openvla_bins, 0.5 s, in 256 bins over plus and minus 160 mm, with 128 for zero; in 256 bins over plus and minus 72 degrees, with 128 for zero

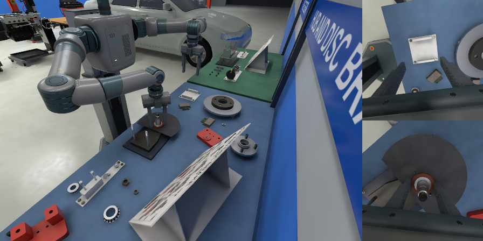R -120 12 871, -2 78 62, 95 -18 26, 59. L 62 -320 1100, -2 78 62, 88 32 -37, 90. Base. Camera 607, 2 -79 -62

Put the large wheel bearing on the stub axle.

129 125 125 128 128 128 147 131 125 132 128 128 128 179 128 128 128
